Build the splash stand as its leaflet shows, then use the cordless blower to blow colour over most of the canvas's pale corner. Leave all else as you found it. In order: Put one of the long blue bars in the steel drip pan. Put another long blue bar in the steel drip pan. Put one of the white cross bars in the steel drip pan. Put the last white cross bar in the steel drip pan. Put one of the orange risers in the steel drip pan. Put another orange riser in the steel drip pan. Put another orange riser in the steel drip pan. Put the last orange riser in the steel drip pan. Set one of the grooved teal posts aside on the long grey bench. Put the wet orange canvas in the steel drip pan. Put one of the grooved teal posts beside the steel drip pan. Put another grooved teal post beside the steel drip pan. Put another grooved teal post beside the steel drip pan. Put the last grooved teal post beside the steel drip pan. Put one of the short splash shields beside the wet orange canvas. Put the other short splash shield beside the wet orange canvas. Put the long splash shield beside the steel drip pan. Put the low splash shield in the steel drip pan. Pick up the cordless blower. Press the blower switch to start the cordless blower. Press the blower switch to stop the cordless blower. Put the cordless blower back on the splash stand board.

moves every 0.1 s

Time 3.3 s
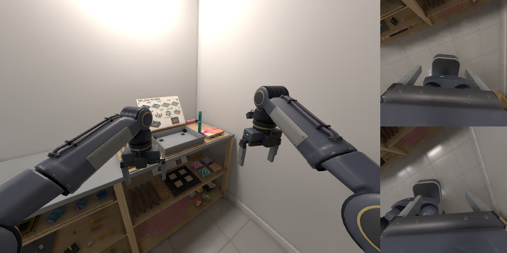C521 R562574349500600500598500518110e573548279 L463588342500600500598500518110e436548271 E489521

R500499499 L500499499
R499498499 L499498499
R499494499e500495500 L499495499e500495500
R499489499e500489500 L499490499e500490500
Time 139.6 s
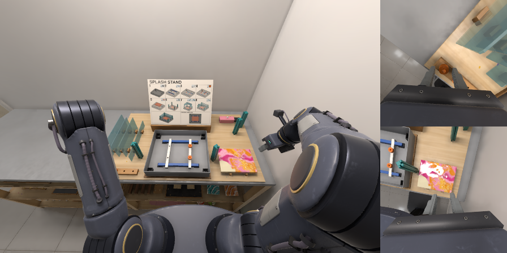C547 R585623330494597525597500525032e542534260 L383677330500600500581500559043e432559312 E500547

L500506500500500500460e500506506
L500501499500500500460
L501499499500500500461
hold
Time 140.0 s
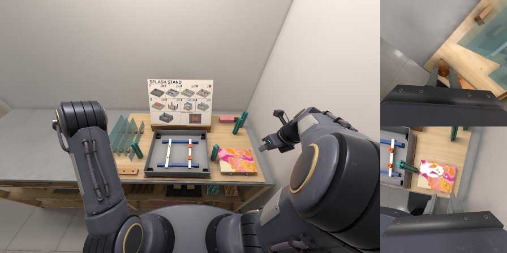C547 R585623330494597525597500525032e542534260 L383678330500600500581500559025e432560313 E500547

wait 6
L501499499
hold
hold
hold
L502487499
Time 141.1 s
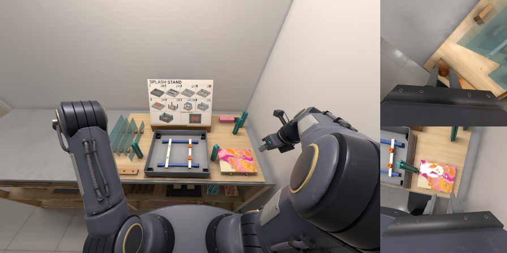C547 R585623330494597525597500525032e542534260 L383678330500600500581500559024e432560313 E500547

L504474499
L515465498500503500500
L527465497500507500500
L539471498500511500500e530476475
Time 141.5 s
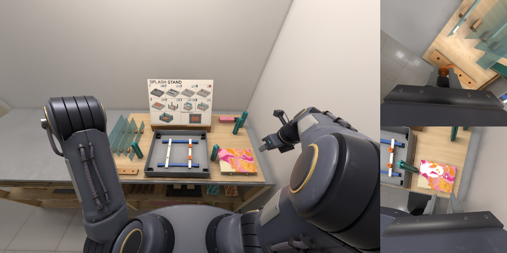C547 R585623330494597525597500525032e542534260 L391664329500600500584500554024e439552305 E500547

L548480499500513500500e532480476
L552486503500514500500e531484479
L552488507500514500500e529488481
L552490511500514499500e528492486
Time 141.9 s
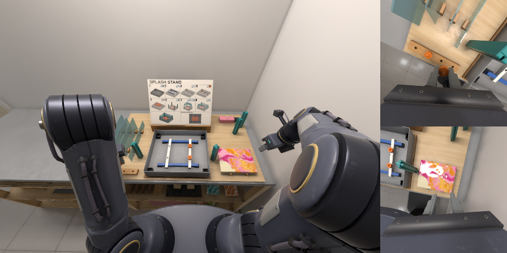C547 R585623330494597525597500525032e542534260 L412658331499600500594500535024e452544295 E500547

L550492515499513499500e527496490
L549494520500513500500e525500494
L549495523500513500500e525502498
L547496526500512500500e524505503
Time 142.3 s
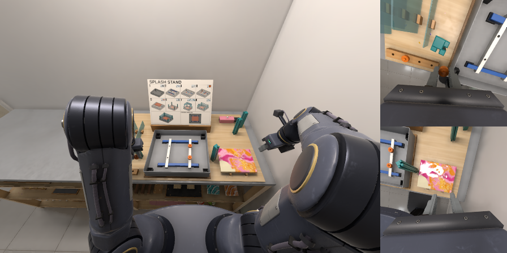C547 R585623330494597525597500525032e542535260 L433656340499600500598501517024e463544292 E500547

L546497530500512499500e522508507
L543499531500512499500
L541500533501511499500
L540501535501510500500
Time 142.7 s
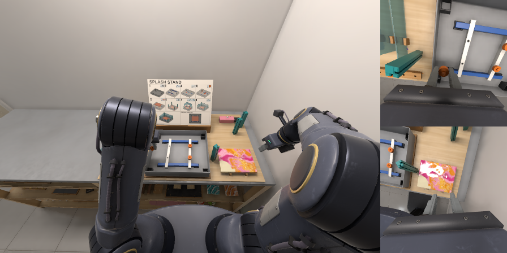C547 R585623330494597525597500525032e542534260 L451656354500600500600500501024e472547296 E500547

L539502536500510500500
L538503537500511499500
L534506535501511499500e515521520
L524514524501507500500
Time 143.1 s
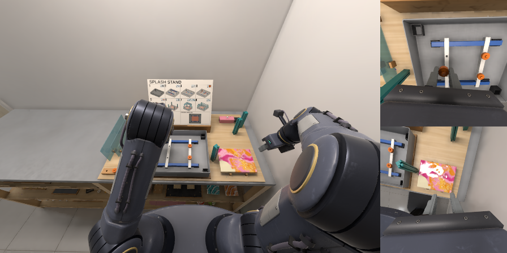C547 R585623330494597525597500525032e542534260 L466658369500600500599500486024e479555304 E500547

L513520513
L505520505
L500517501
L499515499
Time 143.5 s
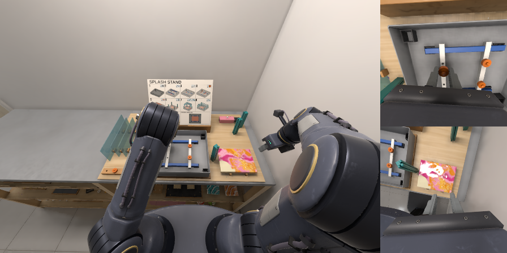C547 R584623330494597525597500525032e542534260 L469666371499600500599501485024e482561309 E500547

L499514499
L499508499
hold
hold
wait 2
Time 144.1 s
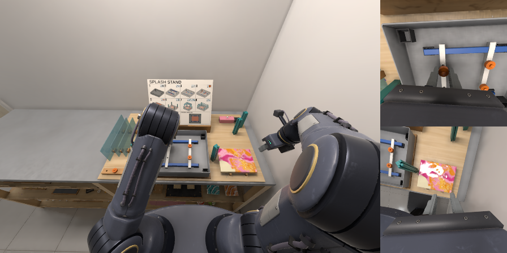C547 R584623330494597525597500525032e542534260 L468669371499600500599500485024e482563310 E500547

L499500499
hold
hold
L499499499
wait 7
L499507498
L499514497
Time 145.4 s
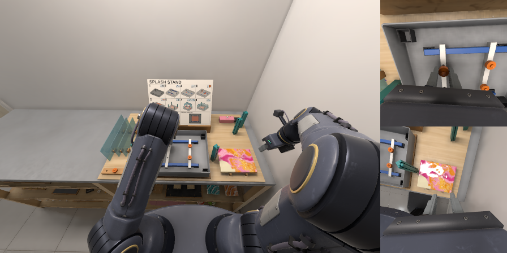C547 R584623330494597525597500525032e542534260 L468670371499600500599500485024e481563311 E500547

L499513498
L499505500
hold
L500500500
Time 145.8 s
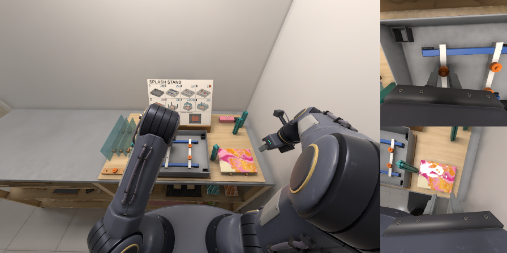C547 R585623330494597525597500525032e542534260 L468674371500600500599500485024e481565312 E500547

L499500500
L498500499
L498499497
L499500496
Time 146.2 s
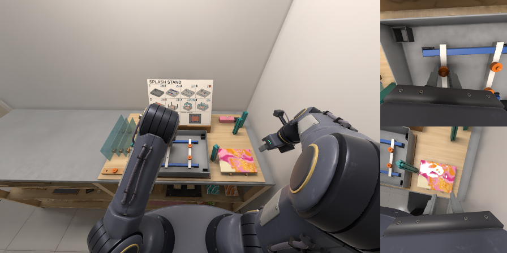C547 R584623330494597525597500525032e542534260 L468674370500600500599500485024e481565312 E500547

L501500497
L502500498
L502501499
L502501500
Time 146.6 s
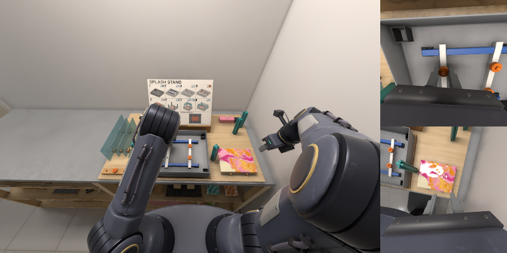C547 R584623330494597525597500525032e542534260 L468674371499600500599501485024e482565312 E500547

L500501501
L499501501
L499501500
L499501498
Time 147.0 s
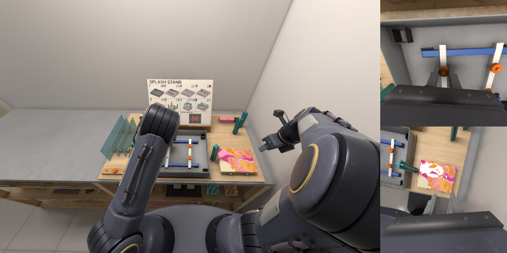C547 R584623330494597525597500525032e542534260 L468675371499600500599500485024e481565313 E500547

hold
hold
hold
L499504499
L499508499
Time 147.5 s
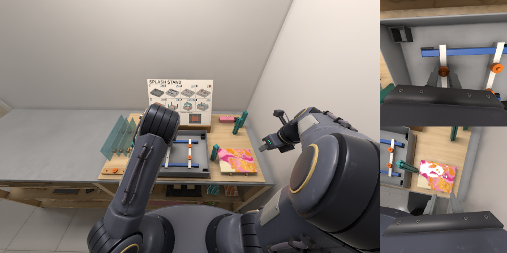C547 R584623330494597525597500525032e542534260 L468676371499600500599501485024e481565313 E500547

L500507499
hold
hold
L500500498500500499512
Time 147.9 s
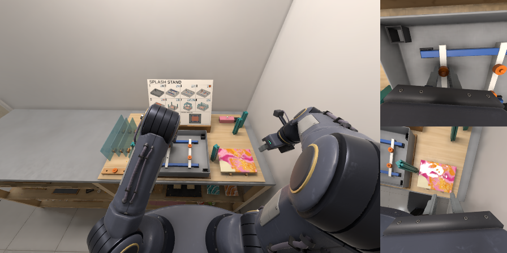C547 R585623330494597525597500525032e542534260 L468677371499600500599501485024e481566314 E500547

hold
hold
hold
hold
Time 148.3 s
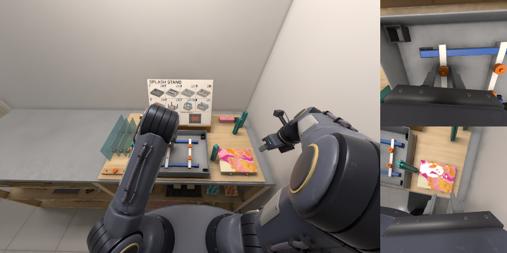C547 R584623330494597525597500525032e542534260 L468677370500600500599500485036e481566314 E500547

hold
L499493500
L499482499e503493492
L494471493
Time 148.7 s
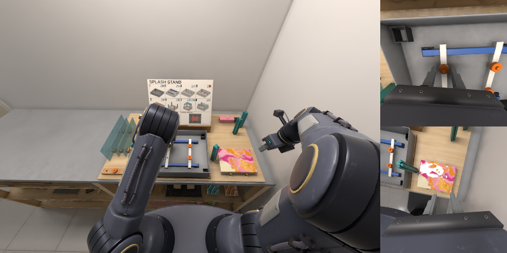C547 R585623330494597525597500525032e542534260 L468673370500600500599500485036e481565312 E500547

L487466483
L478469473500499500500
L471480465500498500500
L467488461500498500506
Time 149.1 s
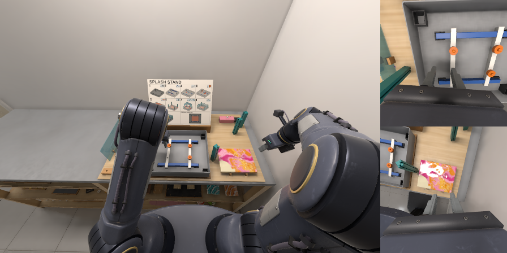C547 R584623330494597525597500525032e542534260 L458662359500600500599500487036e476554303 E500547

L464491460500498500500
L462492461500498501500e481482481
L462493464499498501500e481485483
L460493466499498500500e477487484
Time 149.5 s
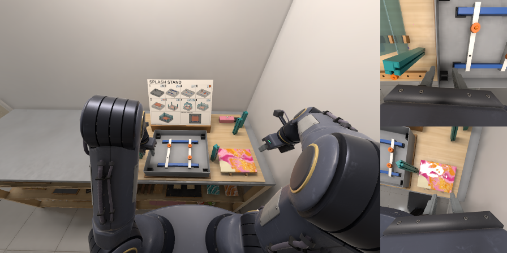C547 R585623330494597525597500525032e542534260 L444660345500600500599500489042e467545294 E500547

L458495468500498500500e474489486
L455496470500498500500e473491489
L453497474500498501500
L451499479500497501500
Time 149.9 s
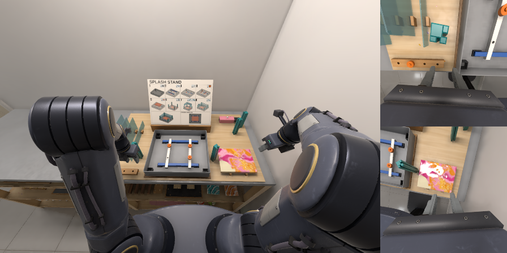C547 R585623330494597525597500525032e542534260 L426658333500600501600500492042e455541289 E500547

L449501484
L450503490499498500500
L451505495500497500500
L458505499500497500500
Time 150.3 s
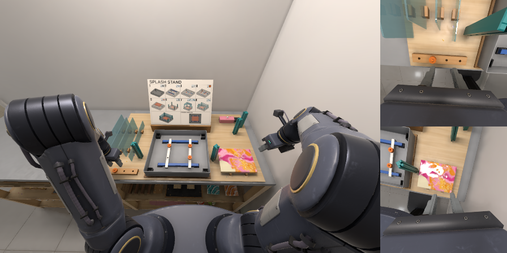C547 R585623330494597525597500525032e542534260 L403660329500600500600500496042e443543292 E500547

L468504501e486509515
L480502501500499501500
L492501500
hold
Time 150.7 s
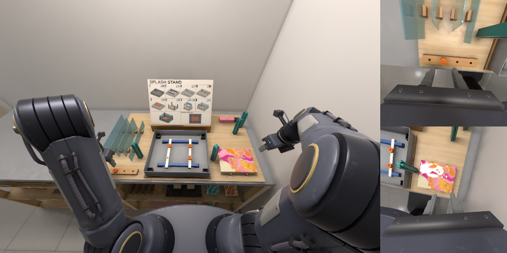C547 R585623330494597525597500525032e542534260 L396661329500600500600500498042e439546296 E500547

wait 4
L501499499
hold
hold
hold
L500510499
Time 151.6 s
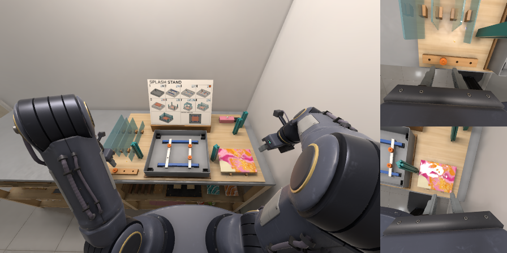C547 R585623330494597525597500525032e542534260 L396661329500600500600500498042e439546296 E500547

L500520499
L500526499
L500526500
L500522499
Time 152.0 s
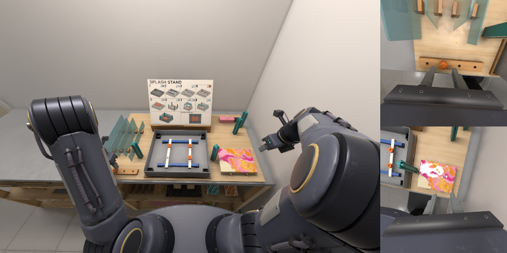C547 R585623330494597525597500525032e542534260 L396671330500600500600500498042e436550302 E500547

L501516499
L501513499
L500512498500500500460
L500508499500500500460
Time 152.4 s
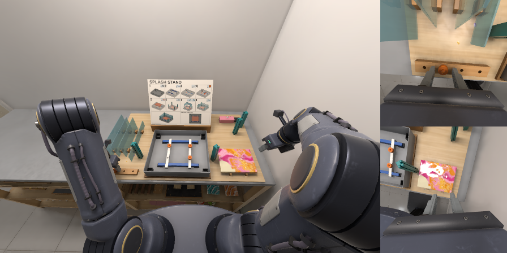C547 R585623330494597525597500525032e542534260 L396677330500600500600500498042e433554306 E500547

L500503499500500500460
L501500500
hold
L500499499501500500469
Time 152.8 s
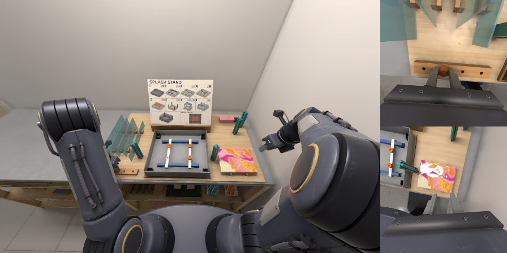C547 R585623330494597525597500525032e542534260 L396678330500600500600500498025e433554307 E500547

hold
hold
hold
L501487499
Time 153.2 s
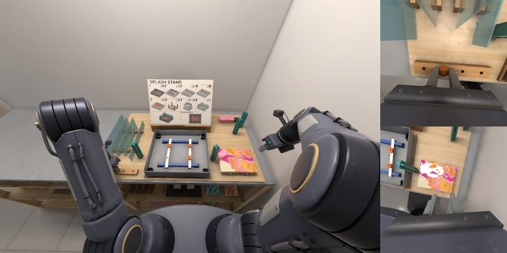C547 R585623330494597525597500525032e542534260 L396678329500600501600500498025e432554306 E500547

L503473500
L513463503500501500500e523481481
L523460506499503500500
L535464509499505500500
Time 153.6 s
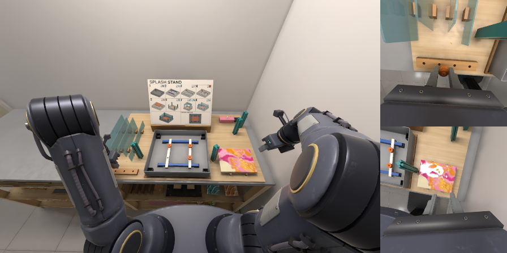C547 R585623330494597525597500525032e542534260 L399667330500600501600500497025e441547298 E500547

L543471511500506500500
L549477513500507500500
L551481513500507500500e529492485
L551486514500507500500e528496489
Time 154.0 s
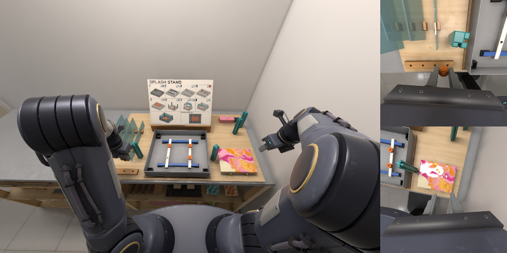C547 R585623330494597525597500525032e542534260 L420655336499600500599501486025e452541290 E500547

L553489514500507499500e527498492
L553493514500508499500e526500496
L553497514500508499500
L553503514500507500500
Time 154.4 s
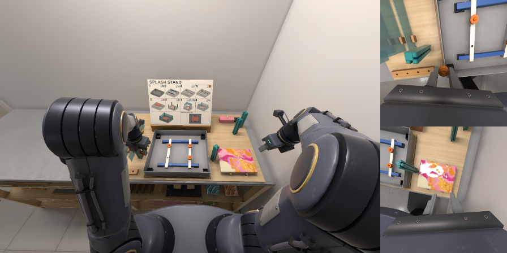C547 R585623330494597525597500525032e542534260 L442652343500600500597500476025e463541288 E500547

L551507514501507500500
L550511514501508499500
L547516513500507499500e525513512
L533521509500505500500e522515515
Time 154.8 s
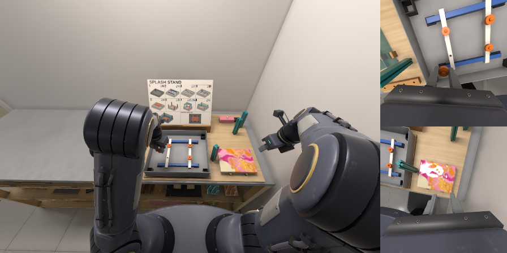C547 R585623330494597525597500525032e542534260 L463656348500600500594500466025e474545291 E500547

L520525504e515514515
L507523501e506510514
L501519500e502508513
L499515499e501507511
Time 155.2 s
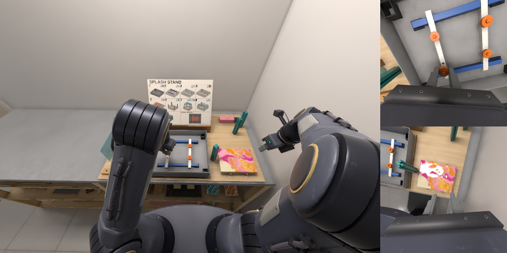C547 R584623330494597525597500525032e542534260 L468665350500600500593501464025e478550297 E500547

L499514498e501507509
L499508499e500504506
L499503499e500502503
Le500500501
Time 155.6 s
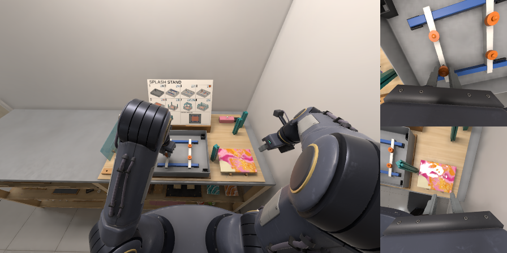C547 R585623330494597525597500525032e542534260 L468670350500600500593500464025e478552299 E500547

hold
hold
hold
L499499499
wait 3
L499499500
hold
hold
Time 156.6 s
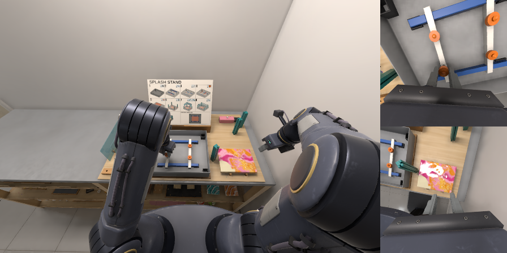C547 R584623330494597525597500525032e542534260 L468670350500600500593500464025e478552299 E500547

hold
hold
L500508498
L500514497
L499512498
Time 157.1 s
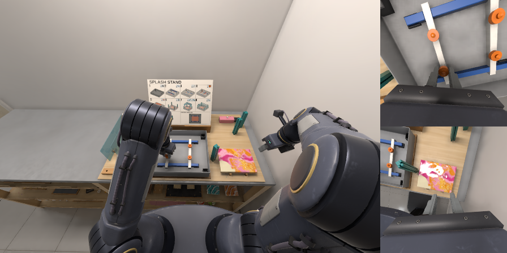C547 R584623330494597525597500525032e542534260 L468674349500600500593500464025e478553301 E500547

L499505499
L500501500
L500500500
L499500500
